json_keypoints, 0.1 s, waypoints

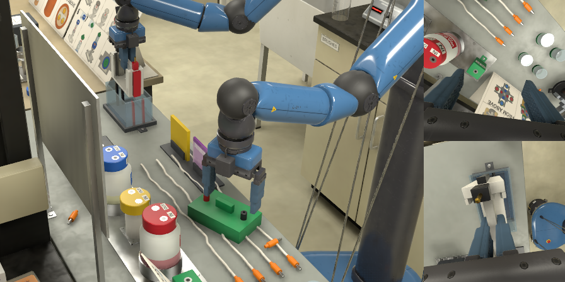R 544 -530 186, 0 -9 -100, -100 1 0, 12. L 679 252 270, 0 0 -100, -47 88 0, 94. Base. Camera 1275 1120 1085, -45 -71 -55, -86 52 3
{"right": {"points": [544.1, -520.0, 305.3, 559.3, -530.4, 185.7, 527.8, -530.1, 185.8]}, "left": {"points": [678.7, 251.6, 389.7, 651.6, 301.7, 269.7, 705.7, 201.3, 269.7]}, "base": [0.0, 0.0, 0.000]}

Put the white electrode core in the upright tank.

{"right": {"points": [541.8, -521.6, 301.0, 554.2, -532.0, 181.4, 528.4, -531.8, 181.5]}, "left": {"points": [678.4, 251.4, 389.6, 651.4, 301.4, 269.5, 705.4, 201.0, 269.7]}, "base": [0.1, 0.7, 0.000]}
